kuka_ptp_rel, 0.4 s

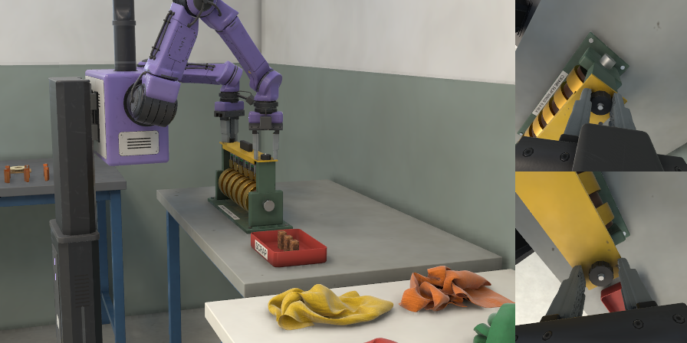R joints 165 8 15 124 -2 -51 151, 405 -179 1037, 0 0 -100, 92 -38 0, 44. L joints 109 58 78 119 -45 -108 -150, 432 201 1038, 0 0 -100, 91 42 0, 27. Torso joints 780. Base. Camera -385 -2103 1356, 36 92 -17, 93 -37 0

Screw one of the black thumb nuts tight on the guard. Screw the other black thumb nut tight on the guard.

R: PTP_REL {A1 0.18, A2 0.05, A3 -0.09, A4 0.19, A5 0.04, A6 0.07, A7 0.05}
R: GRIP(43.7)
L: PTP_REL {A1 0.14, A2 -0.01, A3 -0.06, A4 0.14, A5 0.04, A6 0.02, A7 0.12}
L: GRIP(43.9)
